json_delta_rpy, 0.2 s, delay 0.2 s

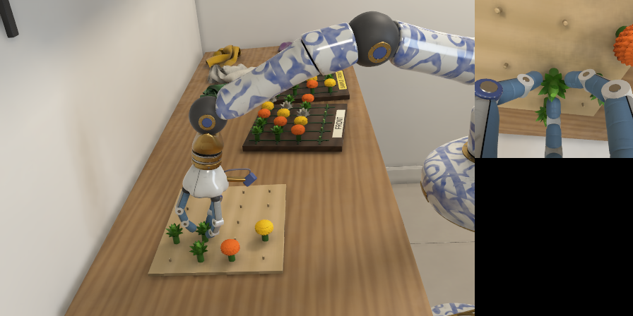R 699 155 48, 17 3 -98, 34 94 9, 30, tips 0 -23 146, 19 11 146, -20 11 146. Base. Camera 469 1045 663, 14 -88 -45, -99 -10 -11

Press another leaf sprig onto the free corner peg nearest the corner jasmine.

{"arm": {"position": {"x": -3.4, "y": -8.6, "z": 20.5}, "grip": 0.11, "thumb": {"thumb_x": 0.0, "thumb_y": -2.0, "thumb_z": 1.0}, "index": {"index_x": 2.0, "index_y": 1.0, "index_z": 1.5}, "middle": {"middle_x": -2.0, "middle_y": 1.0, "middle_z": 1.0}}}
